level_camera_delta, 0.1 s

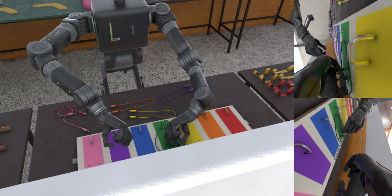R -114 664 501, 4 71 -71, 100 0 6, 13, tips 17 27 106, 17 67 108, 7 44 74, -10 41 66, -21 39 59. L 102 717 553, -9 61 -79, 100 7 -6, 0, tips 16 -37 106, 19 -57 109, 7 -45 63, -10 -43 56, -22 -41 51. Base. Camera 748, -1 65 76, 100 1 0

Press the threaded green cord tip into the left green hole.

R500500500500500500499t500500500i500500500m500500500r500500500l500500500 L500501500500500500500t499502500i500499500m500500500r500500500l500500500 B500500500
